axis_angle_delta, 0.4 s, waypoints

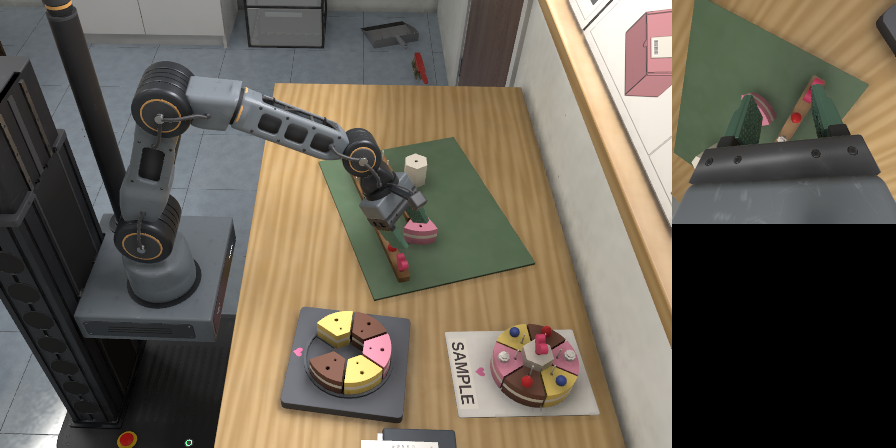R 569 -24 104, 52 -18 -84, -57 -80 -17, 59. Base. Camera 467 -886 1002, -3 70 -72, 100 4 0

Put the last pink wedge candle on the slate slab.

position: 3.3 6.3 -1.0; rotation: -0.35 -0.25 0.90 32.2
base: 0.0 0.0 0.0
